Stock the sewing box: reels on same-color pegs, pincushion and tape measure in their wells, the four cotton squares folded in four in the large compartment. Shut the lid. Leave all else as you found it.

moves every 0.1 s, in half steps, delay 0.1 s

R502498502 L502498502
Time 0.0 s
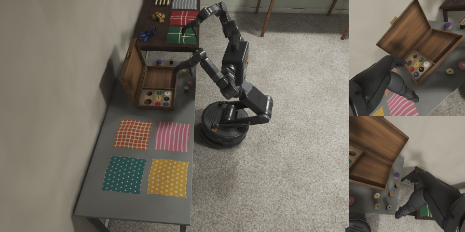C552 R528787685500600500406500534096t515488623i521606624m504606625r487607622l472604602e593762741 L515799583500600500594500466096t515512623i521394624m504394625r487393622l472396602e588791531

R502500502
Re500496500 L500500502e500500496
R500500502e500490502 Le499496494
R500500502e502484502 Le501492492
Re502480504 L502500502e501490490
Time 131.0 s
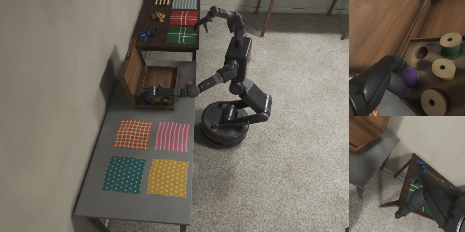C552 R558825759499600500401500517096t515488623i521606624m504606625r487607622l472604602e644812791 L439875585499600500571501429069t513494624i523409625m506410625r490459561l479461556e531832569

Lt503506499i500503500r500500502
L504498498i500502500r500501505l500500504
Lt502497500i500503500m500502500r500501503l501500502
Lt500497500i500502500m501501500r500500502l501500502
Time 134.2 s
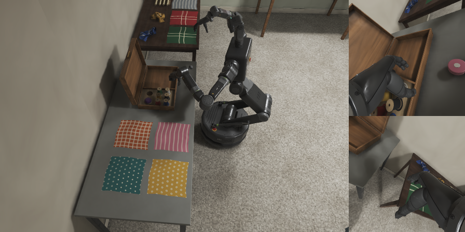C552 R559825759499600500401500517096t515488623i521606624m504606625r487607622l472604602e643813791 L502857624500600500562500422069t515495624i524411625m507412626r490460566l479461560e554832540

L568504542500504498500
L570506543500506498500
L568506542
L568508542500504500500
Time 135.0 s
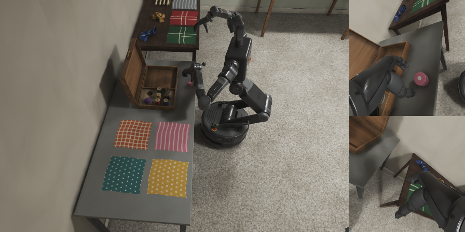C552 R559825759499600499401499517096t515488623i521606624m504606625r487607622l472604602e643813791 L528864639500600500558500419069t515495624i524411625m507412626r490460566l479461560e552839545

L508566503
L502554500
L500536500
L500520500
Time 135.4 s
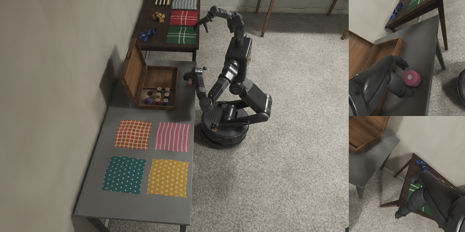C552 R559825759499600499401499517096t515488623i521606624m504606625r487607622l472604602e643813791 L529876640500600500558500418069t515495624i524411625m507412626r490460566l479461560e555843544

L500508500
hold
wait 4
L498498498
hold
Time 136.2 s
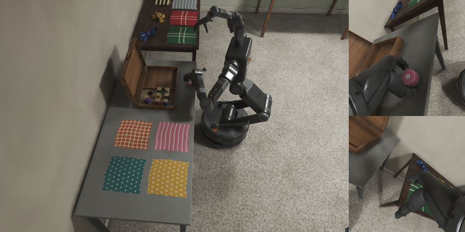C552 R559825759499600499401499517096t515488623i521606624m504606625r487607622l472604602e643813791 L529877640500600500558500418069t515495624i524411625m507412626r490460566l479461560e556843543

hold
hold
Lt500495500i500505500m500504499
Lt500494500i500506500m500505499
Lt500494500i500506500m500505499
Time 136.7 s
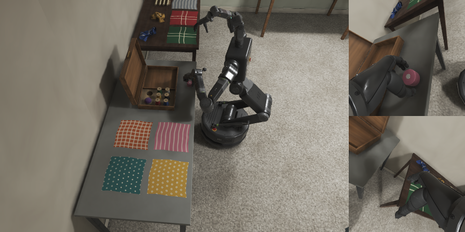C552 R559825759499600499401499517096t515488623i521606624m504606625r487607622l472604602e643813791 L529877640500600500558500418061t515491624i524415625m506415625r490460566l479461560e556843543

Lt500495500i500506500m500505500
Lt500495500i500506500m500504500
Lt500496500i500505500m500504500
Lt500496500i500505500m500504500
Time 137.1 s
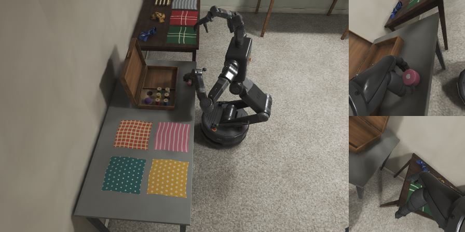C552 R559825759499600499401499517096t515488623i521606624m504606625r487607622l472604602e643813791 L529877640500600500558500418049t515485624i524422625m506421625r490460566l479461560e556843543

Lt500496500i500505500m500504500
Lt500496500i500501500m500504500
Lt500501500i500499500m500504500
Lm500504500
Lt500497500i500502500m500501500
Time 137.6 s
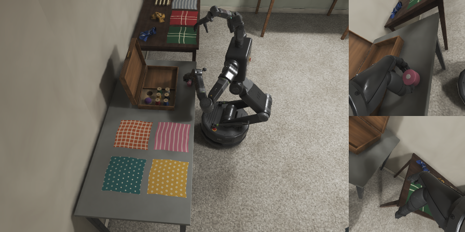C552 R559825759499600499401499517096t515488623i521606624m504606625r487607622l472604602e643813791 L529877640500600500558500418046t515485624i524423625m506426625r490460566l479461560e556843543

Lt501489499i500504500m500501500r500499498l500500498
Lt501484498i499507499m500504499r500500497
Lt501485498i499507499m500505499r500500497l501500497
Lt501486498i499509499m500507498r500500497
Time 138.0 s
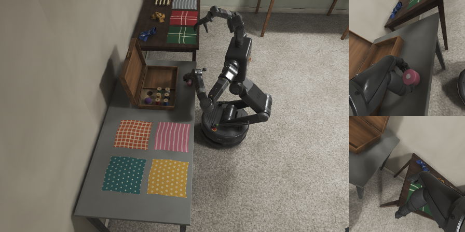C552 R559825759499600499401499517096t515488623i521606624m504606625r487607622l472604602e643813791 L529877640500600500558500418042t515482624i524424625m506425625r490460563l479461557e556843543

Lr500500497l501499497
Lr500500497
Lt501485498r500500497l500500498
Lr500500497l500500498
L500494498
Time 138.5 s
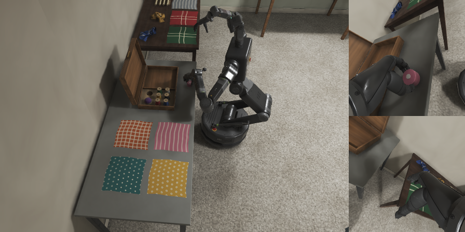C552 R559825759499600499401499517096t515488623i521606624m504606625r487607622l472604602e643813791 L529877640500600500558500418042t515482624i524424625m506426625r490460560l479460554e556843543

L498486498r500499498l500499498
L496470498
L494454499
L490440497r499499499l500499499
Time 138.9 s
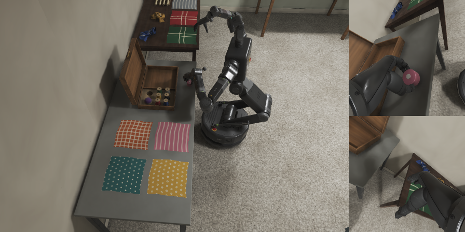C552 R559825759499600499401499517096t515488623i521606624m504606625r487607622l472604602e643813791 L528873640500600500558500418042t515482625i524424625m506426625r491459557l479459552e554841544

L488430497
L481428494
L473432491498498498500r500499499
L458448486498494498500e482478506
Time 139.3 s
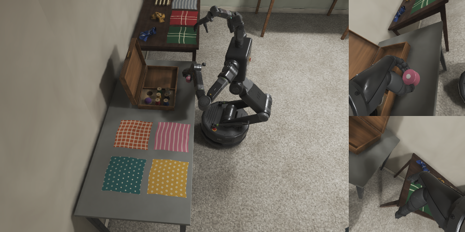C552 R559825759499600499401499517096t515488623i521606624m504606625r487607622l472604602e643813791 L525859639500600500558500418042t515482625i524424625m506426625r490458557l478459551e550837546

L446466481500490500500
L437484476500488500500
L435494474500488500500
L435498474500488500500
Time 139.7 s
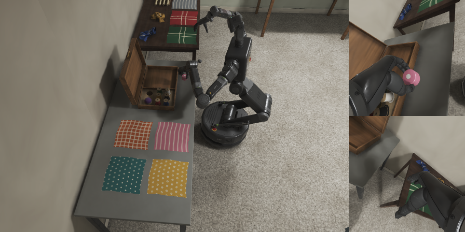C552 R559825759499600499401499517096t515488623i521606624m504606625r487607622l472604602e644812791 L513853635501600500563499422042t515482625i524424625m507426625r490458556l478459551e548835546

L435498474500488502500
L435498476500488502500
L435498476500488502500
L435500476500488500500
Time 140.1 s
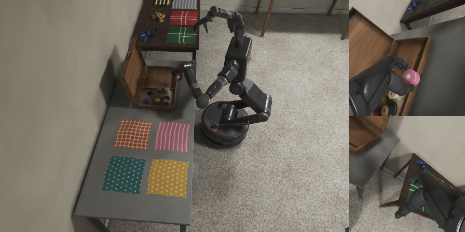C552 R559825759499600499401499517096t515488623i521606624m504606625r487607622l472604602e644812791 L500853630501600500569500428042t515482625i524424625m507426625r490458556l478459551e547835547

L435500474500488500500
L435498476500488500500
L435498476500488502500
L435498476498488502500
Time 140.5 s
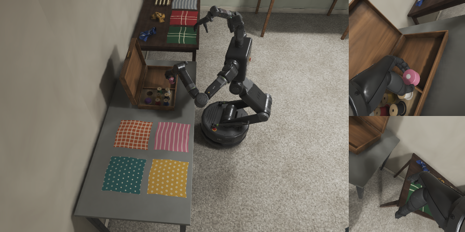C552 R558825759499600500401499517096t515488623i521606624m504606625r487607622l472604602e644812791 L486854625501600500575499434042t515482625i524424625m507426625r490458556l478459551e544836551

L435498474498488502500
L437496476500488502500
L437498476500488500500
L435498476500486500500
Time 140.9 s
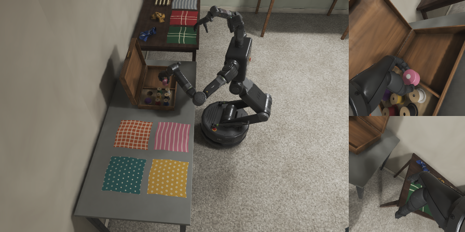C552 R558825759499600500401500517096t515488623i521606624m504606625r487607622l472604602e644812791 L472854620501600500581499441042t515482625i524424625m507426625r490458556l478459551e541836555

L435498476500488502500
L435498474500488502500
L437498474498488502500
L437498476500488500500
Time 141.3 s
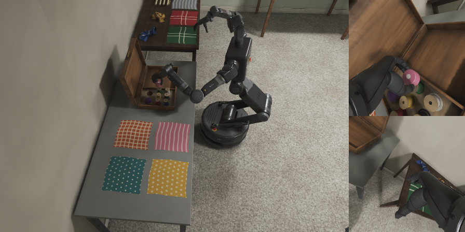C552 R558825759499600500401500517096t515488623i521606624m504606625r487607622l472604602e644812791 L458854615501600500585499448042t515482625i524424625m507426625r490458556l478459551e536835561

L437496476500488502500
L444498477500488502500
L450498481498490502500
L465498487498492500500
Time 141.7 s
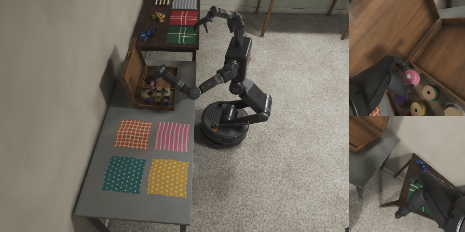C552 R558825759499600500401500517096t515488623i521606624m504606625r487607622l472604602e644812791 L446854611501600500590499455042t515482625i524424625m507426625r490458556l478459551e531832568

L477496490
L489496495500498502500
hold
hold
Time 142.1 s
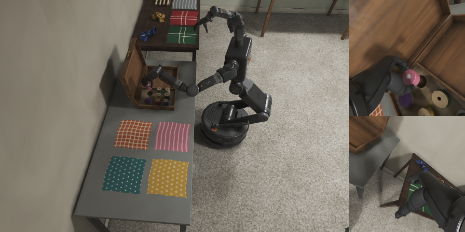C552 R558825759499600499401500517096t515488623i521606624m504606625r487607622l472604602e644812791 L441854609501600500591499458042t515482625i524424625m507426625r490458556l478459551e530831570

hold
hold
L502500500
L502504500
L502508498
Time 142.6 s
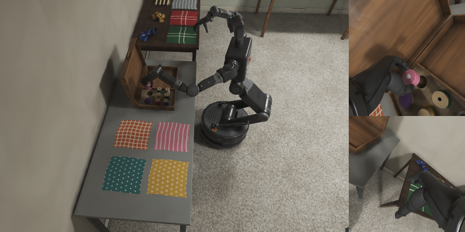C552 R558825759499600499401500517096t515488623i521606624m504606625r487607622l472604602e644812791 L441855609500600500591499458042t515482625i524424625m507426625r490458556l478459551e530832570

L502508498
L502508500
L504510500
L504510500
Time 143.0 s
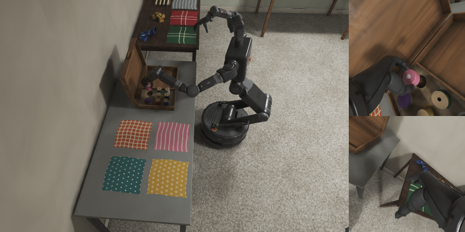C552 R558825759499600499401500517096t515488623i521606624m504606625r487607622l472604602e644812791 L441857609500600500591499458042t515482625i524424625m507426625r490458556l478459551e531833570

L502510498
L502508500
L502508500
L502508500
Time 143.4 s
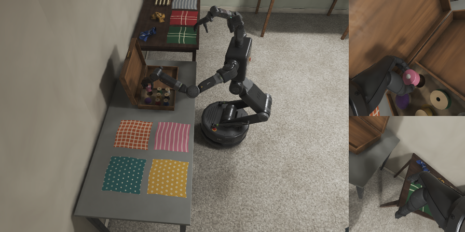C552 R558825759499600499401500517096t515488623i521606624m504606625r487607622l472604602e644812791 L441859609500600500591500458042t515482625i524424625m507426625r490458556l478459551e531834570

L502510500
L502510500
L502510500
L502510500
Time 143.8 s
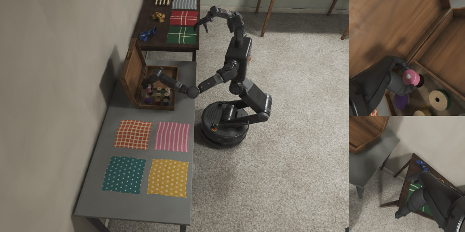C552 R558825759499600499401500517096t515488623i521606624m504606625r487607622l472604602e644812791 L441862609500600500591499458042t515482625i524424625m507426625r490458556l478459551e531835569

L502510500
L502508500
L502508500
L502510500
